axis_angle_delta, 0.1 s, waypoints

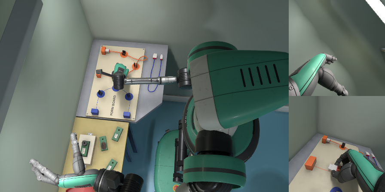R 472 -359 36, 34 -11 -93, -21 -98 3, 6, tips 17 32 124, 17 63 125, 7 45 63, -10 43 56, -22 42 51. L 461 217 702, 65 -76 2, -76 -65 0, 96, tips 15 12 123, 21 -106 124, 4 -106 125, -13 -107 122, -28 -104 102. Base. Camera 181 371 1440, 8 -40 -91, -99 -9 -4

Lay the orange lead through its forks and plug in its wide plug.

right position: 2.5 0.2 0.5; rotation: 0.00 0.02 1.00 5.6; gripper: 0.0; thumb: 0.3 3.0 -1.3; index: 0.4 -3.0 -1.4; ring: 0.0 0.0 0.0; little: 0.1 -0.1 0.1
left position: 0.0 0.1 0.0; rotation: -0.10 -0.98 0.16 0.1
base: 0.0 0.0 0.0
